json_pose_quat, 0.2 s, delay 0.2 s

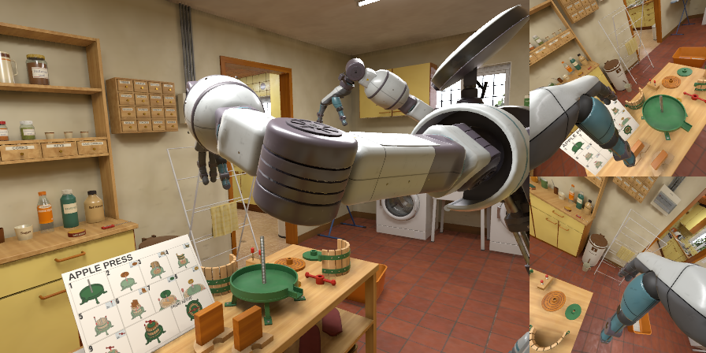R 748 -252 651, 0 0 -100, 100 0 0, 119, tips 21 -14 152, 30 130 154, 6 130 155. L 576 496 497, -3 -13 -99, -97 26 0, 119, tips 21 14 152, 30 -130 154, 6 -130 154. Camera -216 1003 628, 75 -65 -14, -66 -75 -5
{"right": {"position": [0.748, -0.252, 0.651], "rotation": [0.000, -0.706, -0.708, 0.000], "gripper": 0.119, "thumb": [0.021, -0.014, 0.152], "index": [0.030, 0.130, 0.154], "middle": [0.006, 0.130, 0.155]}, "left": {"position": [0.576, 0.496, 0.497], "rotation": [0.054, 0.607, -0.791, 0.044], "gripper": 0.119, "thumb": [0.021, 0.014, 0.152], "index": [0.030, -0.130, 0.154], "middle": [0.006, -0.130, 0.154]}}

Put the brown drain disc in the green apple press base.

{"right": {"position": [0.748, -0.252, 0.650]}, "left": {"position": [0.600, 0.475, 0.464], "rotation": [0.056, 0.544, -0.836, 0.047]}}
